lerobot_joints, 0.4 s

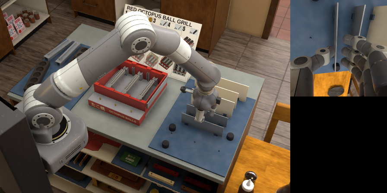R joints 39 47 10 94 -10 38 -54, 612 -291 955, 17 4 -98, 96 22 17, 12, tips 0 -19 176, 30 17 178, 0 16 178, -30 17 178. Torso joints 884. Base. Camera -349 -769 2146, 53 45 -72, 63 -77 -1
{"j1.pos": 38.5, "j2.pos": 47.3, "j3.pos": 10.3, "j4.pos": 93.7, "j5.pos": -10.3, "j6.pos": 37.9, "j7.pos": -53.9, "grip.pos": 8, "thumb_x.pos": 0.0, "thumb_y.pos": -19.1, "thumb_z.pos": 175.8, "index_x.pos": 30.3, "index_y.pos": 16.8, "index_z.pos": 177.9, "middle_x.pos": 0.0, "middle_y.pos": 16.3, "middle_z.pos": 177.9, "ring_x.pos": -30.3, "ring_y.pos": 16.8, "ring_z.pos": 178.1, "t1.pos": 884.4, "forward.pos": 0.0, "left.pos": 0.0, "turn_left.pos": 0.0}

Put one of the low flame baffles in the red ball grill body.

{"j1.pos": 37.3, "j2.pos": 49.0, "j3.pos": 9.2, "j4.pos": 93.2, "j5.pos": -10.7, "j6.pos": 36.1, "j7.pos": -52.6, "grip.pos": 8, "thumb_x.pos": 0.0, "thumb_y.pos": -19.6, "thumb_z.pos": 175.9, "index_x.pos": 30.3, "index_y.pos": 17.2, "index_z.pos": 178.1, "middle_x.pos": 0.0, "middle_y.pos": 16.1, "middle_z.pos": 177.9, "ring_x.pos": -30.3, "ring_y.pos": 17.2, "ring_z.pos": 178.2, "t1.pos": 884.4, "forward.pos": 0.0, "left.pos": 0.0, "turn_left.pos": 0.0}
